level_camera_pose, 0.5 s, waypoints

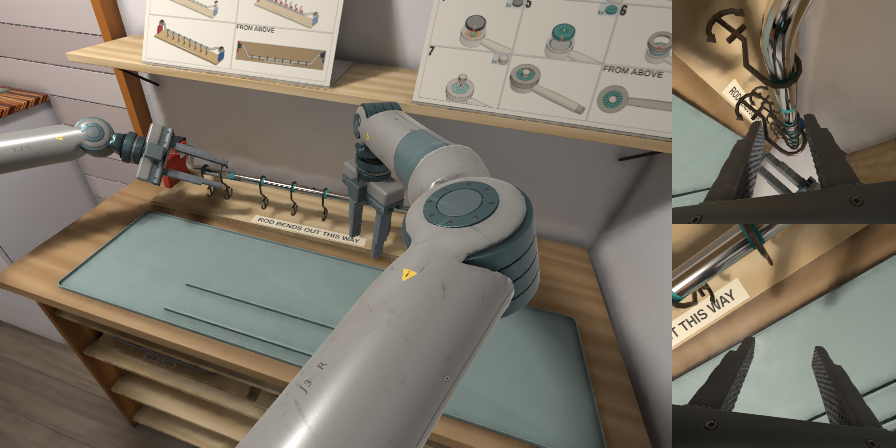R 80 500 566, 0 100 0, 55 0 -83, 64. L -264 455 746, 91 39 13, 20 -70 69, 45. Base. Camera 599, 2 63 78, 100 -3 0
R520625392500600500555500417064 L434614437591539513520430569045 B500500500

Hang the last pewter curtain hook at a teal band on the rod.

R520625392500600501555501417064 L435614436591539513520430569035
